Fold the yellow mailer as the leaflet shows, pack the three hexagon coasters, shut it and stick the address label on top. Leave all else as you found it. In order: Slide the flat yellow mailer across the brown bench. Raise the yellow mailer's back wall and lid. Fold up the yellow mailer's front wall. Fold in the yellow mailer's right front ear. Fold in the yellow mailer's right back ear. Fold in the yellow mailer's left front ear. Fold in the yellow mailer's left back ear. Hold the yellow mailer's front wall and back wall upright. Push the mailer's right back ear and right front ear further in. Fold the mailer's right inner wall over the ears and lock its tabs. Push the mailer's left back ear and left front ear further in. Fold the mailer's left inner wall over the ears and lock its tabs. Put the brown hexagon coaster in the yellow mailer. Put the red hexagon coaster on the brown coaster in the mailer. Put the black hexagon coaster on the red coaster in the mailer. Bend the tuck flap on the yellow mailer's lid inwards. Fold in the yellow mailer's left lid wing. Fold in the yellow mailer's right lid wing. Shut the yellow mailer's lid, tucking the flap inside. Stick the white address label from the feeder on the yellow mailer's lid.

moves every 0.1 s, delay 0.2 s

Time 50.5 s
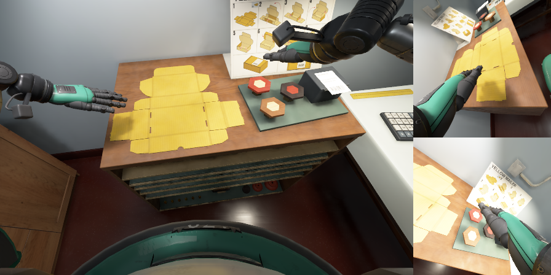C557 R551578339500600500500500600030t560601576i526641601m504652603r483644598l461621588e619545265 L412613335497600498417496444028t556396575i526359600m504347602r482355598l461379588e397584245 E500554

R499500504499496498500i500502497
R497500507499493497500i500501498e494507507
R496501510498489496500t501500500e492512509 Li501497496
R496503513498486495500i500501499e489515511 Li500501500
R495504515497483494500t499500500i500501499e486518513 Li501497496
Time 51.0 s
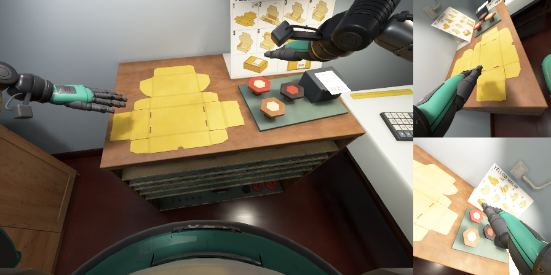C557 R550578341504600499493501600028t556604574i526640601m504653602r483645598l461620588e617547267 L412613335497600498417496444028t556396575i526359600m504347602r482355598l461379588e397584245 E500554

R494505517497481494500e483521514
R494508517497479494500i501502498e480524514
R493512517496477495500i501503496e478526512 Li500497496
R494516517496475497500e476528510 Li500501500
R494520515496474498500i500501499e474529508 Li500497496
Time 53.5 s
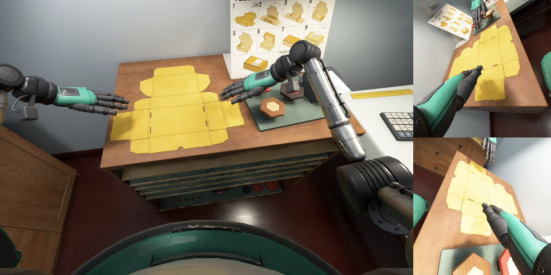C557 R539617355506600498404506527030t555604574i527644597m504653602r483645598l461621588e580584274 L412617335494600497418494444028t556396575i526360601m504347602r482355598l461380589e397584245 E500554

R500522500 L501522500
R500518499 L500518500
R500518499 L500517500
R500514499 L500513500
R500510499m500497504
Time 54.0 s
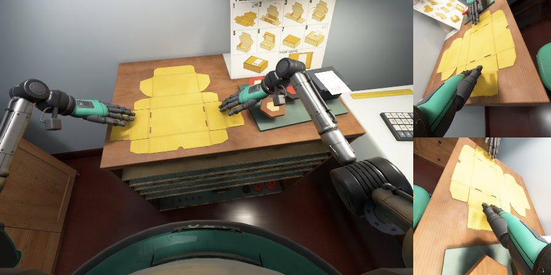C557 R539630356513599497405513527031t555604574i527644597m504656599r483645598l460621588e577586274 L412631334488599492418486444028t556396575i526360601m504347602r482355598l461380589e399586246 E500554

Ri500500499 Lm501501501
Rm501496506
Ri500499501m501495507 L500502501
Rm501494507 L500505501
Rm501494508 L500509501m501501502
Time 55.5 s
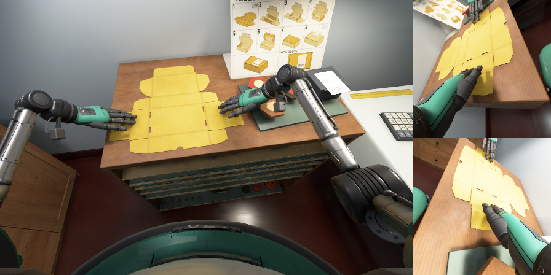C557 R539632354510600499405510528031t555604574i527643597m500655599r482643599l460621587e578587271 L412635333491599495418490443032t556396575i525356597m502342597r482355597l461380588e400587243 E500554

R498506474m506489512 L498506473i503497495m504509511
R498506472m507489512 L498506472i503497494m505509510
R498506471 L498506472i502497495m506510511
R498506471m508488513 L498506472i501498495m506511512
R498506471m509488513 L498506472i500498498m505512513r500501501
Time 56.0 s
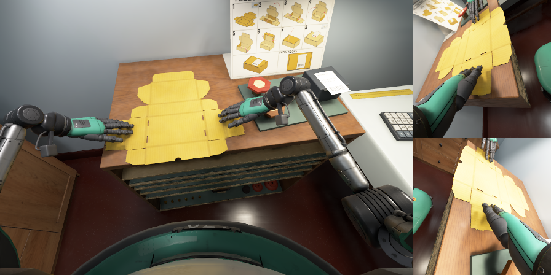C557 R538632342510599499405510528030t555604574i527643597m500655600r482645597l460621587e583591262 L411635321491599495418490443033t556396575i528355595m502343597r483355597l460379588e398587232 E500554

R498506471m509487513 L498506472i499499499m505513514
R499506471m510487513 L498506473i499500500e502498479
R499506473m510487513 L498506474i499501502m504513515
R499506475m511487513 L498506475m505515516
R498507478 L499507478i500501501m505514515
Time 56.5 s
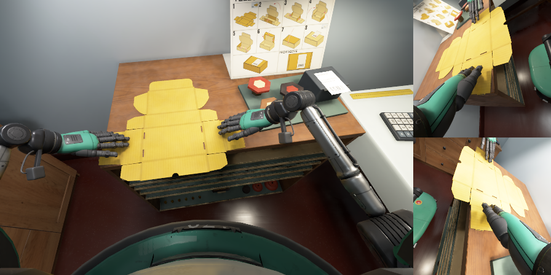C557 R537631329510600499405510529030t555604574i527643597m502654601r482645597l460622587e587593251 L410635308491600496419490443033t556396575i527354594m504343597r482355597l460379588e398586219 E500554

R498507480m510487512 L499506482m505516516
R499507486 L499506487
R500507491l500502497 Li501500500m505517517
Li501500500
Li501500499m506518517
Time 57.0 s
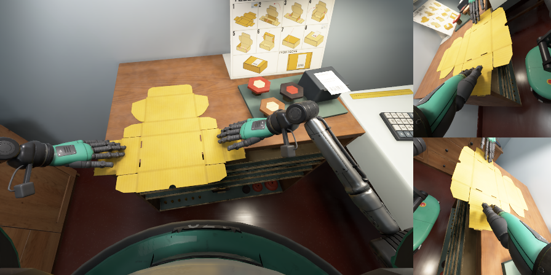C557 R536632321509600499405509529030t555604574i527643597m504654602r482645597l460622587e590594244 L409635300492600496419491442031t556396575i526356597m503344598r483355598l460379588e400585210 E500554

R500506497 Lm506519518
R500495496m509487512 L499498496
R499481495e499499509 L499485497495502504500i501499498m506519518
R492476485498499497500 L494484510497502502500i501497496m505518516
R481480469500502501500m498499501 L487491528501500498500i500497496m502514511l500501500
R474489456500503503500m493508493 L483499540503499495500m501503502
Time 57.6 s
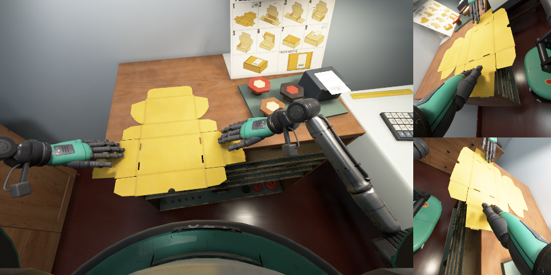C557 R536627319512599497405512528024t555604574i527643597m513643612r482645597l461621587e590594243 L409631300491599494418489443024t556396575i527359600m509357612r483356598l460379588e398584211 E500554

R471494453501502504500m492510491 L482502543505499493500m497494496l500498497
R469500454501501504500m494509492 L482504544506499492500m495485488l499496495
R467506457501500505500e493503464 L483506545507498491500m495486488
R469512462501499505500m499502498 L487510545508498490500m497490490
R472516468501499504500m500501498 L492516543509498489500
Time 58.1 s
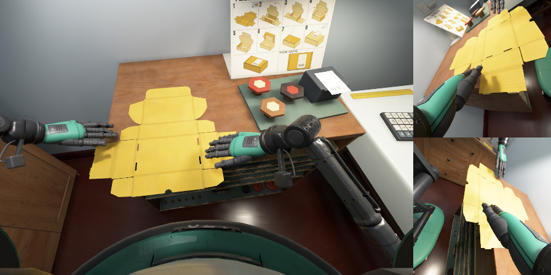C557 R522623297506600499405506531029t555604574i527643597m505653603r483645597l461621587e590595226 L402632321503600501419503442026t556396575i527358599m507353609r483356598l461380589e396585231 E500554

R477517474501499504500m500502498 L497520538509498490500
R481515480501499503500 L501521533508498491500
R488514488500499502500m500502498 L503520527506498493500
R494514495m500500499 L504518521505498494500
R499514499 L503511513504499497500
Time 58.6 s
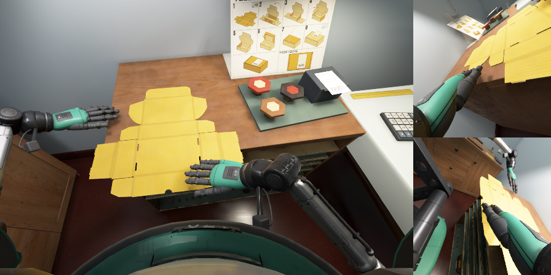C557 R510630284499600501405499530030t555604574i527643597m504654601r483645597l461622587e588595216 L400639339519597514422523441029t555396575i527358599m505347602r483356598l460380589e401587247 E500554

R500513499m500501498 L502505506
R501510499m500501499 L509502504502501499500
L522504508503504497500
Rm500501498 L531506511503505495500
Rm501501498 L533506513503506495500
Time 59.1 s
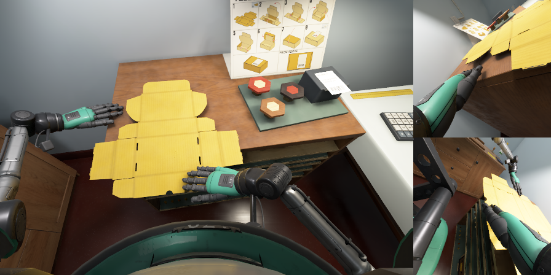C557 R508637283498600500404498530029t555604574i527643597m504653603r483645597l461622587e587595215 L402645346525595519425532442029t555396575i527358599m505347602r483356598l460380589e405587254 E500554

L529505511503505496500i500499499
Rm500501498 L522504508502504497500i500499498
R497491501500501500500m500501497 L512502504i500499497
R494479504500502500500m500501497 L506501502
R488477515501505502500m500504495e484509508 Li501498497
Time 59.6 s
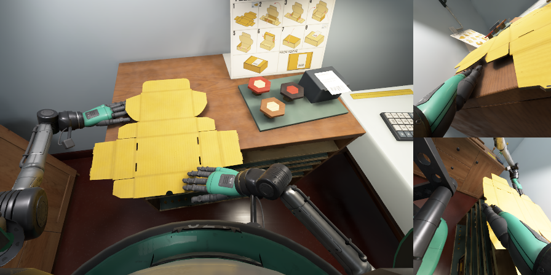C557 R508637283498600500404498530029t555604574i527643597m505653603r483645597l461622587e587595215 L417647351534592521423540451029t555396575i526357598m505347602r483356598l460380589e411588261 E500554

R483484528502508505500m500504495e477512511 L500501500i501498496
R480494536503510508500m500502497e475512511 Li501498496
R481502538505512509500m500502497 Li501498496
R483511534505512508500 Li501499496
R485517528505511508500m500502497 Li501498495
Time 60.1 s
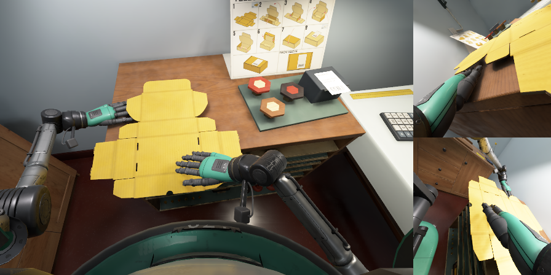C557 R501629294490599504409490541029t555604574i527643597m505653603r483645597l461622587e577600220 L419647352535591521423541451029t555396575i526357598m505347602r483356598l460380588e412588261 E500554

R490522517503508505500
R496523507l500501498 Li500499500
R499524500m500504496 Li499502503
R501524499501500500500m500501498l499502497 Li499503504m499500500
R501520498r500499501l499502497 Li500501502l500498497
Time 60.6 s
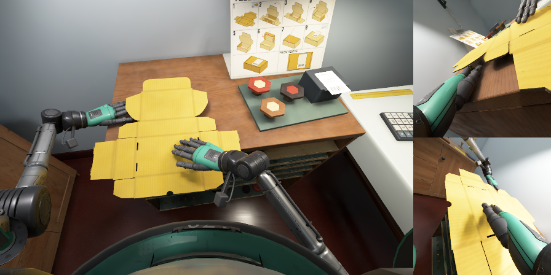C557 R495637305483598510417480552029t555604574i527643597m505652604r483645597l461622587e571601220 L419648352534591521423541451031t555396575i527355594m505346602r483356598l460379588e412588261 E500554

Ri500499502m500496504r500499502 Li500501502
Ri500498503m500496505r500498503l500501498 Li501500501
Ri500497504m500496505r500497504 Li501500499m501500500
Ri500495506r500496505l500501498 Li501499499
Rm500495507r500495506l499502497
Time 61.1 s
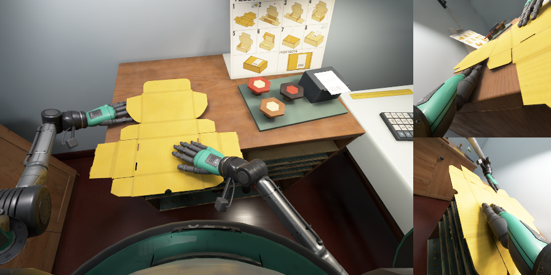C557 R495642305479597514418475552034t555604574i526647593m504658595r482648593l460622587e573601219 L419647352534591521423540451030t555396575i526357598m504346602r483356598l461379588e411588262 E500554

Ri501495506m500494507
Ri501494507m500493508r500494507 Li500499498
Rm500492510r500494507l500502496 Li500500499
R503509502496498496500i501493508m500493509r500493508l500502496 L500500502501499500500i500499498
R505509507496497495500m500492509 L500499503501498500500i500500499l499498496
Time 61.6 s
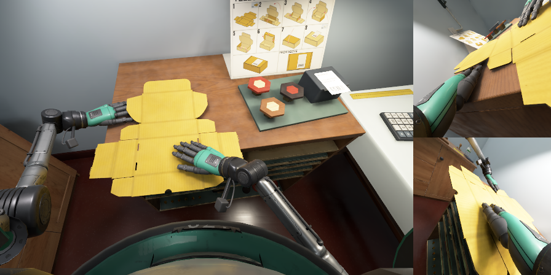C557 R494642305479597515418474552033t555604574i527646594m504657597r482647594l460622587e573601219 L419648352534591521423540451030t555396575i527356597m505346602r483356598l461379588e412588262 E500554

R507509511496497495500i500493508m500490511r500493508l500502498 L500499505500497500500
R508510513496497495500i499493508m499489512e497503516 L500499505i500500501
R507510510m498490511r498493507e496502512 L500500504500498499500i500499499
Ri497493507m497489511l499501498 Li500500501l500498497
R504511501m496489511r497494506 Li500500499
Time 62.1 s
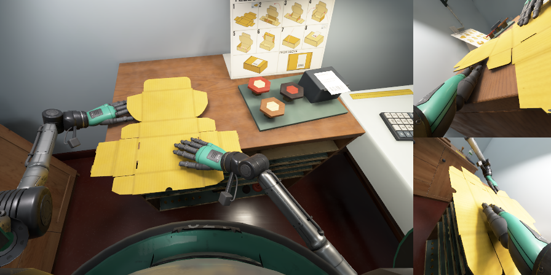C557 R496642309477596515416473548031t555604574i529644596m507655599r485645597l460623585e574601224 L419647354533591523424540449030t555396575i527357597m505346602r483356598l460379588e412588262 E500554

Ri496494507m496489511r496494506
Rm496489511l500501499
Ri495494506m496489512r496495505 L500500502
Ri495495505m496489512r495495505 Li501500500
Rm495488512l500502498 L500497498500501500500
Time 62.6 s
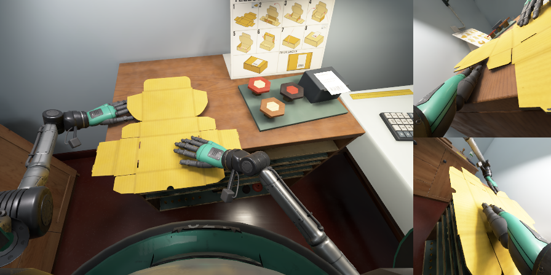C557 R496642310477596515416473546030t555604574i529644597m506654601r484644598l460623586e575601225 L419648354534591523425541448030t555396575i527358597m505346602r483356598l461379588e412588262 E500554

Ri496494506m496488512 L498491489499504500500
Ri496494506m496489511 L498480483500506500500i500499500
Rm496488512r496496505 L500466483501508499500
L504457482500511499500i501497497
Rr497496504 L504457478499513501500
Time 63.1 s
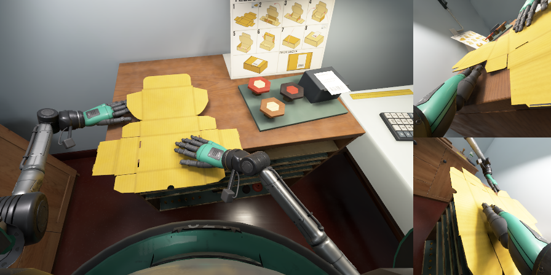C557 R496642310477596515416473546030t555604574i526643597m504654601r482644598l460624584e575601225 L418644350534591522422541452029t555396575i526358599m505346602r483356598l461379588e410589258 E500554

Rm498487512r498494506 L504463472498515503500i502496495
L504471467498515505500i503496495
Ri498495506r498497503 L504479463497515506500i504496495
Ri499495506r499497503 L505490461497515506500
Ri499495505m499487512 L505501462498515507500i505497496
